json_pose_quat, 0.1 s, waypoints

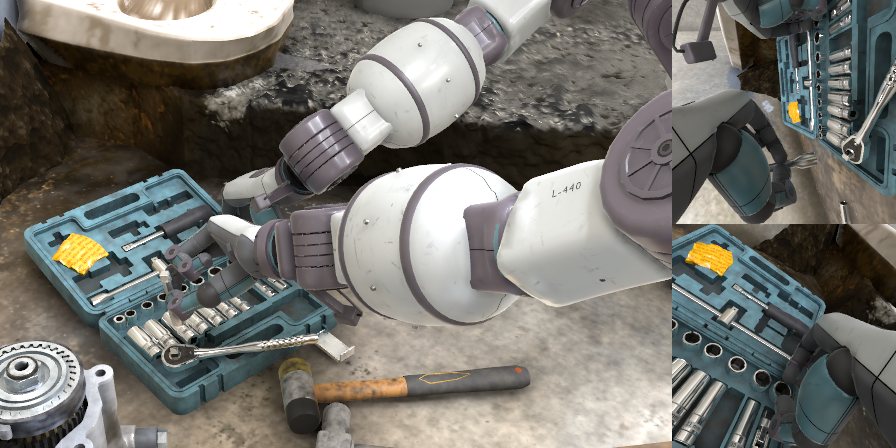R 730 -146 33, 1 -1 -100, 63 -78 1, 9, tips 24 35 134, 27 75 135, 9 54 90. L 830 77 143, 83 13 -55, -17 99 -3, 0, tips 25 -45 133, 27 -68 136, 9 -56 79. Camera 699 934 856, -7 -81 -58, -100 6 3
{"right": {"position": [0.730, -0.146, 0.033], "rotation": [0.007, 0.943, 0.333, 0.002], "gripper": 0.009, "thumb": [0.024, 0.035, 0.134], "index": [0.027, 0.075, 0.135], "middle": [0.009, 0.054, 0.090]}, "left": {"position": [0.830, 0.077, 0.143], "rotation": [0.474, -0.080, 0.876, 0.028], "gripper": 0.000, "thumb": [0.025, -0.045, 0.133], "index": [0.027, -0.068, 0.136], "middle": [0.009, -0.056, 0.079]}}

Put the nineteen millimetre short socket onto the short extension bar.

{"right": {"position": [0.729, -0.147, 0.038], "rotation": [0.007, 0.941, 0.337, 0.002], "gripper": 0.005, "thumb": [0.024, 0.037, 0.132], "index": [0.028, 0.070, 0.133], "middle": [0.009, 0.054, 0.087]}, "left": {"position": [0.830, 0.078, 0.143], "thumb": [0.026, -0.051, 0.131], "index": [0.028, -0.064, 0.134]}}
